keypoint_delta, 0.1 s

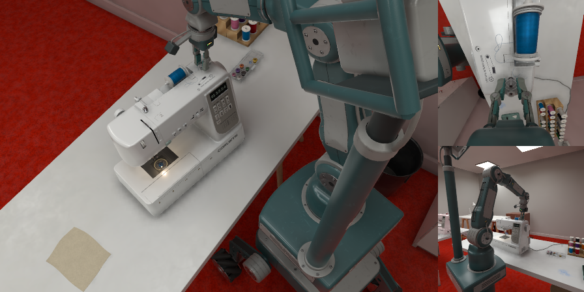R -91 782 751, -7 99 -8, -70 1 72, 18. Camera 1086, -5 85 53, 100 6 0

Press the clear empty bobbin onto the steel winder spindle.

R500505500487500513513499487
